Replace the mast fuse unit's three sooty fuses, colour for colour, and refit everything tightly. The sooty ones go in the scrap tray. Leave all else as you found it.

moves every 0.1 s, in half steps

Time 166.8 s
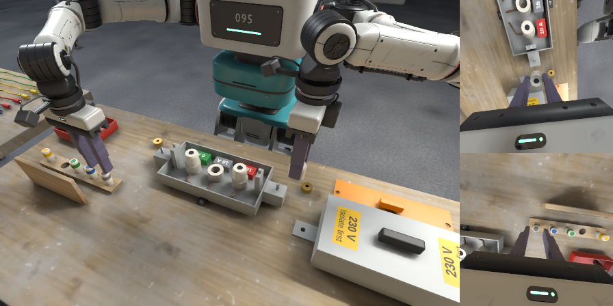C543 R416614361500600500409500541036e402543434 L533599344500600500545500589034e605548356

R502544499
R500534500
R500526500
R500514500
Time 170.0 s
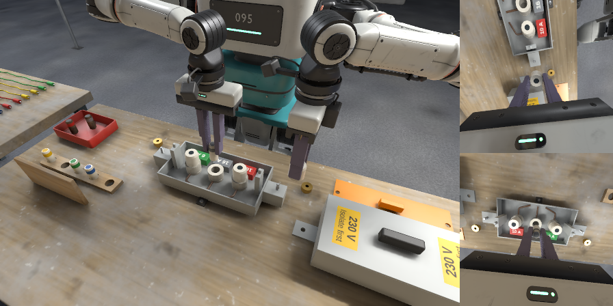C543 R487603365499600501409499541020e431532413 L533599344500600500545500589034e605548356

R500524500
hold
hold
hold
hold
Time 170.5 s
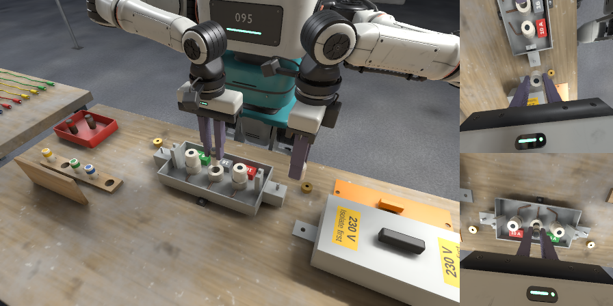C543 R487607364500600500409500541020e430534413 L533599344500600500545500589034e605548356

R499514498
R499528498
R499530498
R500524500
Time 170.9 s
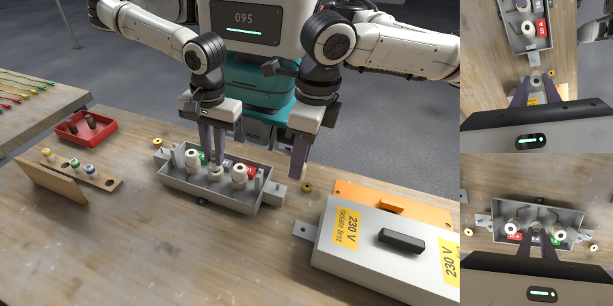C543 R487612364500600500409500541020e430536412 L533599344500600500545500589034e605548356

R500522500
R500522500
R500520500
R500516500
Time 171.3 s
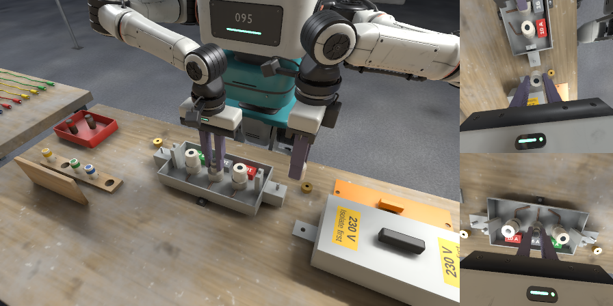C543 R487617364500600500409500541020e430539412 L533599344500600500545500589034e605548356

R500510500
hold
hold
R500500500499500498516
hold
